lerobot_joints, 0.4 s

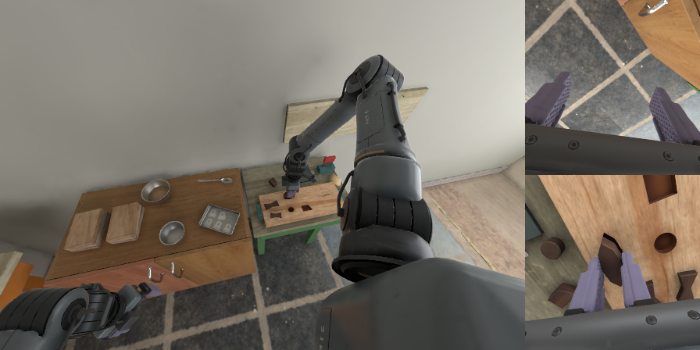R joints -7 104 -52 111 -29 -4 83, 205 -561 69, 0 0 -100, -34 94 0, 24. L joints 90 10 -107 79 -70 3 -39, 520 18 177, 3 -6 -100, -32 -95 4, 94. Torso joints 483. Base. Head -72 53. Camera 183 -71 829, 19 -58 -80, -95 -31 0
{"right_j1.pos": -7.1, "right_j2.pos": 104.4, "right_j3.pos": -52.3, "right_j4.pos": 110.8, "right_j5.pos": -29.4, "right_j6.pos": -4.0, "right_j7.pos": 82.6, "right_grip.pos": 26, "left_j1.pos": 90.5, "left_j2.pos": 9.8, "left_j3.pos": -106.7, "left_j4.pos": 79.0, "left_j5.pos": -70.2, "left_j6.pos": 3.2, "left_j7.pos": -38.8, "left_grip.pos": 100, "t1.pos": 483.2, "forward.pos": 0.0, "left.pos": 0.0, "turn_left.pos": 0.0, "pan.pos": -72.0, "tilt.pos": 52.8}

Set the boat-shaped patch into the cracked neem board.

{"right_j1.pos": -7.3, "right_j2.pos": 104.0, "right_j3.pos": -52.8, "right_j4.pos": 110.9, "right_j5.pos": -28.3, "right_j6.pos": -4.9, "right_j7.pos": 82.2, "right_grip.pos": 0, "left_j1.pos": 90.5, "left_j2.pos": 9.8, "left_j3.pos": -106.7, "left_j4.pos": 79.0, "left_j5.pos": -70.2, "left_j6.pos": 3.2, "left_j7.pos": -38.8, "left_grip.pos": 100, "t1.pos": 483.2, "forward.pos": -0.1, "left.pos": 0.0, "turn_left.pos": 0.0, "pan.pos": -72.0, "tilt.pos": 52.7}
